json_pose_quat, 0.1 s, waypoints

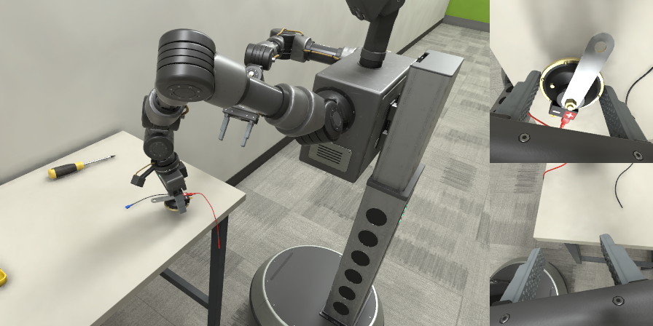R 354 199 132, -15 65 -75, 96 28 5, 64. L 349 459 51, -8 -18 -98, 91 -42 0, 69. Camera -214 1025 731, 44 -70 -56, -82 -57 8
{"right": {"position": [0.354, 0.199, 0.132], "rotation": [0.271, -0.554, -0.752, -0.233], "gripper": 0.064}, "left": {"position": [0.349, 0.459, 0.051], "rotation": [0.053, 0.839, 0.536, -0.082], "gripper": 0.069}}

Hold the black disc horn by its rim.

{"right": {"position": [0.341, 0.252, 0.102], "rotation": [0.335, -0.686, -0.578, -0.289]}, "left": {"position": [0.342, 0.381, 0.031], "rotation": [0.063, 0.768, 0.633, -0.078], "gripper": 0.052}}
